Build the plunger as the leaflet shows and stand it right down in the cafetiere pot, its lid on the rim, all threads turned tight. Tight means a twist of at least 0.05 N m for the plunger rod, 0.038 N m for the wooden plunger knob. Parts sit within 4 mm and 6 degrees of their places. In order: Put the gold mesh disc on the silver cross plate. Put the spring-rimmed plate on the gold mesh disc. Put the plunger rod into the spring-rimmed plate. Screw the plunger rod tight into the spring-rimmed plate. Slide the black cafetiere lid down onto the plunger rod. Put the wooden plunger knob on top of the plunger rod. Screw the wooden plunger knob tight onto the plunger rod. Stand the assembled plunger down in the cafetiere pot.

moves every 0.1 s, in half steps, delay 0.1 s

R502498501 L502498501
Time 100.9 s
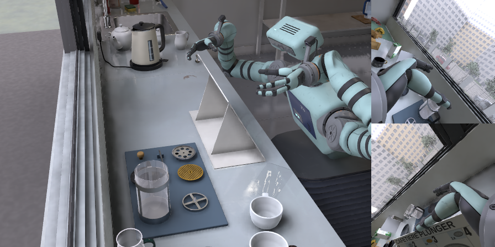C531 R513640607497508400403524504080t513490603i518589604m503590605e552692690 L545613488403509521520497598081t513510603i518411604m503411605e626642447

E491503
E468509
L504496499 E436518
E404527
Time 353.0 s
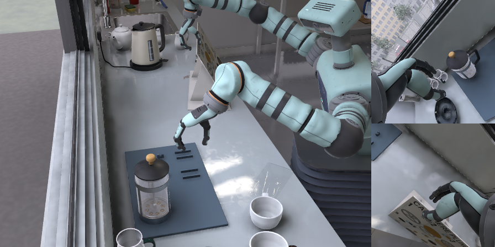C531 R508650651550587497413550506030t513519604i518561605m504563605e576620665 L500646467500600500597500524046t513490604i520432605m505432605e587630445

R520530498
R519526502
R517522501
R511512500
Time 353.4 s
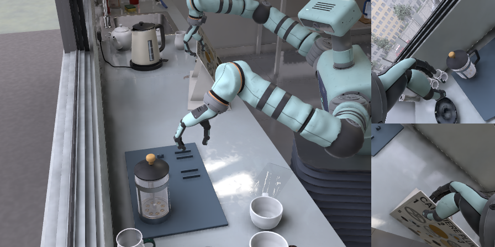C531 R512657651549587497413550506029t513519604i518560605m504561605e580623671 L500646467500600500597500524046t513490604i520432605m505432605e587630445

hold
hold
Rt500501500i500498500m500498500
Rt500504500i500496500m500495500
Ri500496500
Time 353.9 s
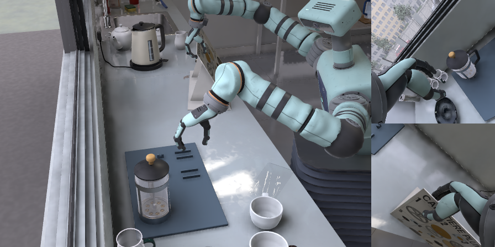C531 R513659651550587497413550506028t513519604i518559605m504560605e581623673 L500646467500600500597500524046t513490604i520432605m505432605e587630445

R504498502i500495500m500495500
Rt500503500i500495500m500495500
Rt500503500i500495500m500495500
Rt500503500i500495500m500495500
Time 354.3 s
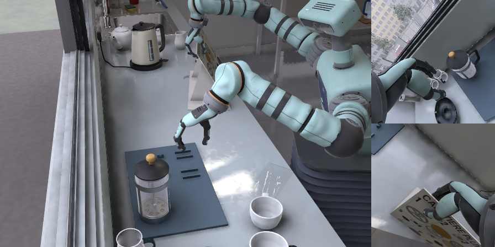C531 R513659651550587497413550506018t513523604i518553605m504554605e581623673 L500646467500600500597500524046t513490604i520432605m505432605e587630445

Rt500503500i500495500m500495500
Rt499503500i500495500m500495500
Rt499504500i500495500m500495500
Rt500504500i500494500m500495500
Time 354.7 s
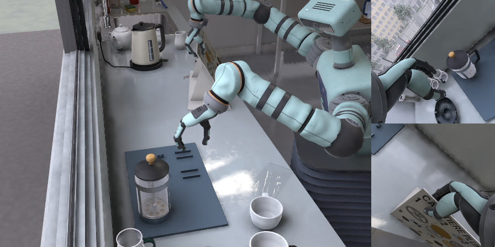C531 R513659651550587497413550506009t513526604i518548606m504548606e581623673 L500646467500600500597500524046t513490604i520432605m505432605e587630445

Rt500504501i500494500m500494500
Rt500504500
Rt500505500
Rt500504499i500496499m500498499
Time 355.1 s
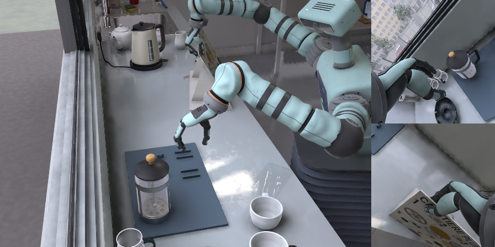C531 R513659651550587497413550506001t513530605i518543606m504543606e581623673 L500646467500600500597500524046t513490604i520432605m505432605e587630445

Rt501512496i499492497m500495497
Rt502519492i498487495m500493496
Rt502521491i498486494m500492496
Rt502521491i497485493m501491496
Rt502522491i496487494m501492496
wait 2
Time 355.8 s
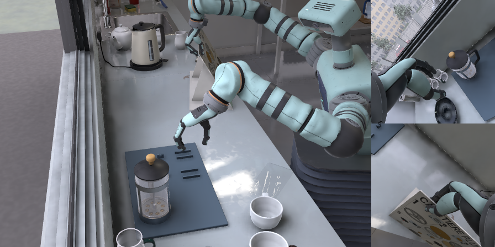C531 R513659651550587497413550506000t513531605i518541605m504542606e581623673 L500646467500600500597500524046t513490604i520432605m505432605e587630445

R505496489
R508496477
R510496461500498500500
R514496447500496500500
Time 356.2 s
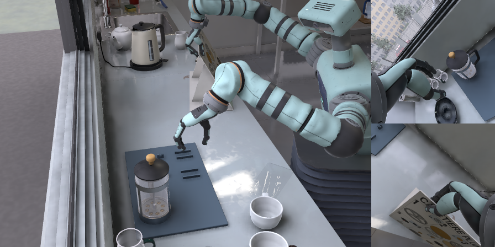C531 R513659648550587497413550506000t512531605i518541605m504542606e581623672 L500646467500600500597500524046t513490604i520432605m505432605e587630445

R516496433500496500500
R519496421498496499500
R520496413498496499500
R521496411500496500500
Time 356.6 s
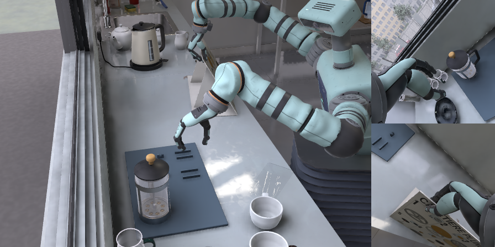C531 R516659634550587498413550503000t512531605i517541605m504542606e579621669 L500646467500600500597500524046t513490604i520432605m505432605e587630445

R522496409500496500500
R522496409498496499500
R521496411498496499500
R521496411499494502500
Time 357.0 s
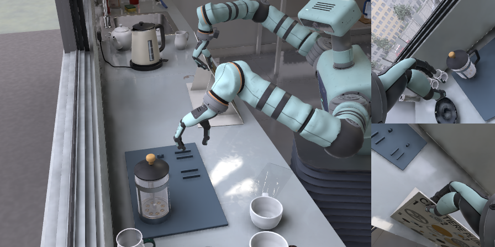C531 R520659613550587500413550500000t512531605i517541605m504542606e575618661 L500646467500600500597500524046t513490604i520432605m505432605e587630445

R521496411
R521496411498496499500
R522496409498496499500
R521496411498496499500
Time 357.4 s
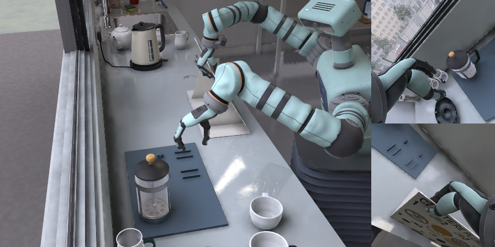C531 R524659593550587502413550497000t512531605i517541605m504542606e571615650 L500646467500600500597500524046t513490604i520432605m505432605e587630445

R521496411498496499500t504522490
R521498411499496502500
R521496415499496502500
R521496422498496499500
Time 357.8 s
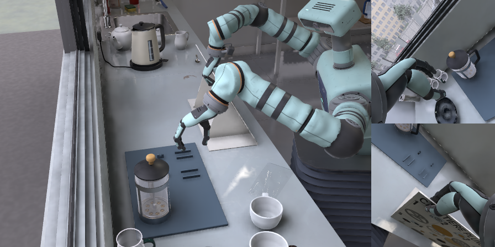C531 R527659572550587504414550494000t512531605i517541605m504542606e568614635 L500646467500600500597500524046t513490604i520432605m505432605e587630445

R518496434497496501500
R514496447499496502500
R509496463
R508496475
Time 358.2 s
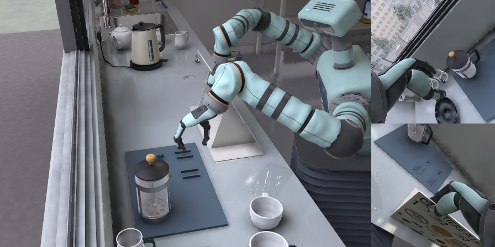C531 R530659556550587506414550491000t512531604i517541605m504542606e567614621 L500646467500600500597500525046t513490604i520432605m505432605e587630445

R507496490
hold
hold
hold
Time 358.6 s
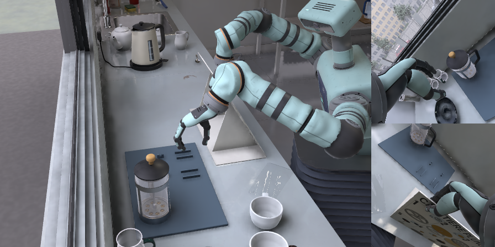C531 R531659553549587505414550491000t512531604i517541605m504542606e567614618 L500646467500600500597500524046t513490604i520432605m505432605e587630445

hold
Rt502511496i499494497m500495497
Rt501500500i500501500m500499500
Rt500499500m500501500
Rt500499500i500501501m500502500
Rt500499499i500501500m500502499
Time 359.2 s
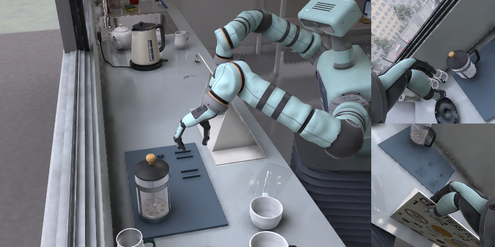C531 R531659553549587505414550491001t512530605i517543605m504543606e567614618 L500646467500600500597500524046t513490604i520432605m505432605e587630445

Rt500498500i500502500m500503500
Rt500492500i500511500m500510500
Rt500488500i500519499m500514500
Rt500485500i500521499m500516500
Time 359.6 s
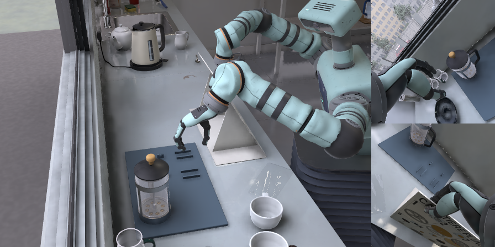C531 R531659553549587505414550491007t512527605i517544606m504548606e567614618 L500646467500600500597500524046t513490604i520432605m505432605e587630445

Rt500491500i500514499m500511499
Rt501497500i500506500
hold
hold
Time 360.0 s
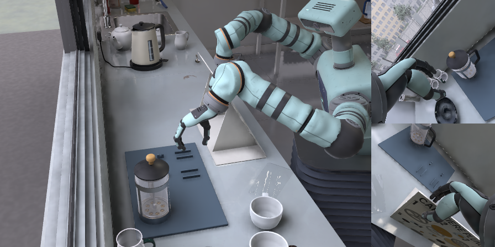C531 R531659553550587505414550491036t512514605i517564605m503563605e567614618 L500646467500600500597500524046t513490604i520432605m505432605e587630445

hold
R497488501
R489472500
R480456500
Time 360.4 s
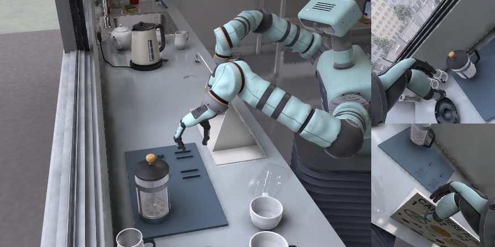C531 R530657553550587505414550491036t513515605i517564605m503564605e567614618 L500646467500600500597500524046t513490604i520432605m505432605e587630445

R474446500e501512461
R477442512e499514471
R485446535e500502496
R493446556
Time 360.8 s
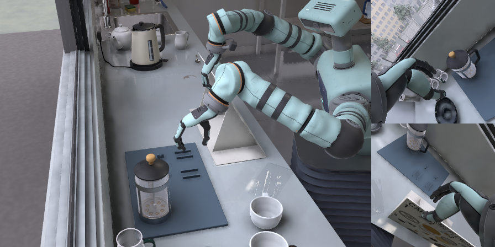C531 R525646554550587505414550491036t513515605i517564605m503564605e568614612 L500646467500600500597500524046t513490604i520432605m505432605e587630445

R499444569
R502452566
R505464550
R504478530
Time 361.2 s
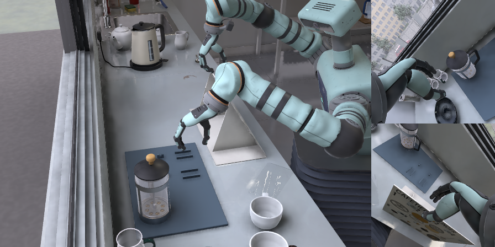C531 R524635568549587505414550491036t513515605i517564605m503564605e569610620 L500646467500600500597500524046t513490604i520432605m505432605e587630445

R503490512
hold
hold
hold
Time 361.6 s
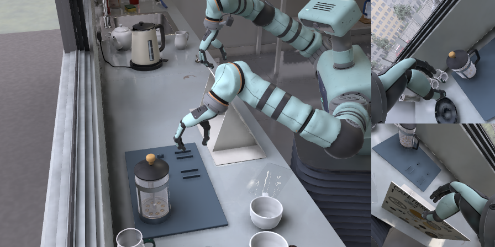C531 R524634570549587505414550491036t513515605i517564605m503564605e570609622 L500646467500600500597500524046t513490604i520432605m505432605e587630445

hold
hold
hold
R503498503
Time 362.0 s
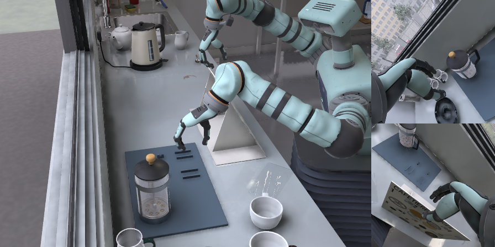C531 R524634570550587505414550491036t513515605i517564605m503564605e570609622 L500646467500600500597500524046t513490604i520432605m505432605e587630445

hold
hold
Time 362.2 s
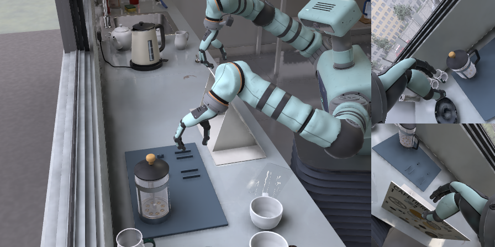C531 R524634570550587505414550491036t513515605i517564605m503564605e570609622 L500646467500600500597500524046t513490604i520432605m505432605e587630445

hold
hold
hold
hold
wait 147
done
